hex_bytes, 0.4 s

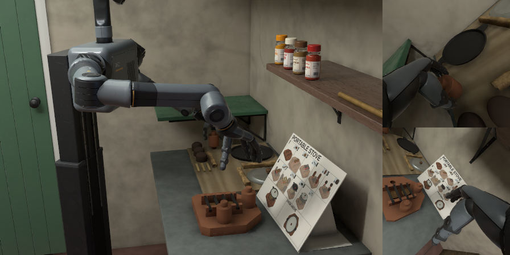R 130 530 1296, 0 100 0, 80 0 61, 96, tips 17 -13 122, 29 106 123, 6 107 125, -18 107 121. L 96 767 2221, 0 100 0, -99 0 -14, 65, tips 17 -6 124, 27 -87 125, 6 -87 124, -13 -40 67. Base. Camera 845, -1 31 95, 100 3 0

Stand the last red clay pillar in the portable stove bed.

8008008008008008000008008008008008008008008008008008008008008008008008008007CC8007AA8007FE85A80080085A800800800800800800800
